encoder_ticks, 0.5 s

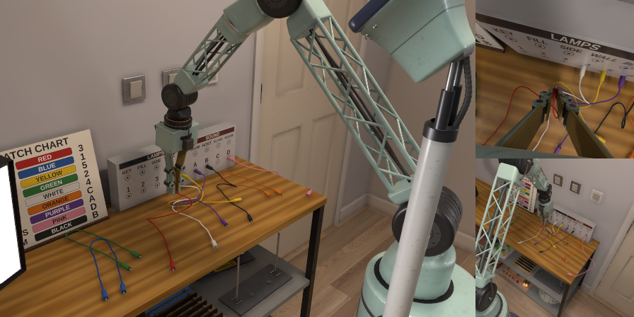R joints -12 37 102 0 34 7, 816 166 85, 11 2 -99, 10 -100 -1, 12. Torso joints 30. Camera -284 1011 849, 62 -66 -43, -71 -70 4
1912,2470,3212,2044,2440,2123,12,30

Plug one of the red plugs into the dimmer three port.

1918,2522,3127,2017,2466,2206,0,31
